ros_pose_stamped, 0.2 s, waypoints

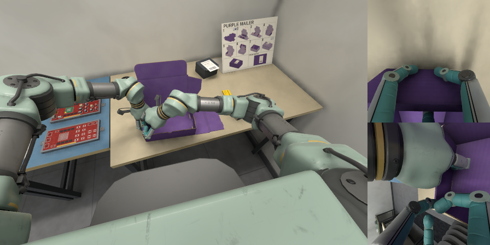R 467 90 109, 23 67 -71, -47 -56 -68, 21, tips 0 17 136, 17 10 108, -17 9 108. L 541 89 23, 0 0 -100, 88 47 0, 26, tips 0 21 143, 26 -20 149, -8 -6 142. Base. Head -13 55. Camera 97 -17 628, 55 -12 -82, -22 -98 0
right_pose: {position: {x: 0.4674, y: 0.0897, z: 0.1092}, orientation: {x: -0.884, y: 0.269, z: -0.012, w: 0.382}}
right_gripper: {position: 0.0207}
right_thumb: {thumb_x: 0.0000, thumb_y: 0.0167, thumb_z: 0.1358}
right_index: {index_x: 0.0169, index_y: 0.0096, index_z: 0.1080}
right_middle: {middle_x: -0.0165, middle_y: 0.0093, middle_z: 0.1083}
left_pose: {position: {x: 0.5408, y: 0.0892, z: 0.0227}, orientation: {x: -0.514, y: -0.858, z: 0.000, w: 0.001}}
left_gripper: {position: 0.0262}
left_thumb: {thumb_x: 0.0000, thumb_y: 0.0210, thumb_z: 0.1430}
left_index: {index_x: 0.0256, index_y: -0.0199, index_z: 0.1489}
left_middle: {middle_x: -0.0078, middle_y: -0.0061, middle_z: 0.1419}
base: {forward: 0.0000, left: 0.0000, turn_left: 0.000}
head: {pan: -0.221, tilt: 0.964}

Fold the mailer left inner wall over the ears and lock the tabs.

right_pose: {position: {x: 0.4672, y: 0.0905, z: 0.1100}, orientation: {x: -0.884, y: 0.269, z: -0.011, w: 0.381}}
right_gripper: {position: 0.0110}
right_thumb: {thumb_x: 0.0000, thumb_y: 0.0017, thumb_z: 0.1458}
right_index: {index_x: 0.0168, index_y: 0.0096, index_z: 0.1088}
right_middle: {middle_x: -0.0168, middle_y: 0.0096, middle_z: 0.1088}
left_pose: {position: {x: 0.5406, y: 0.0900, z: 0.0217}, orientation: {x: -0.515, y: -0.857, z: 0.001, w: 0.002}}
left_gripper: {position: 0.0112}
left_thumb: {thumb_x: 0.0000, thumb_y: 0.0176, thumb_z: 0.1418}
left_index: {index_x: 0.0218, index_y: -0.0205, index_z: 0.1483}
left_middle: {middle_x: 0.0034, middle_y: 0.0016, middle_z: 0.1347}
base: {forward: 0.0000, left: 0.0002, turn_left: 0.000}
head: {pan: -0.219, tilt: 0.963}
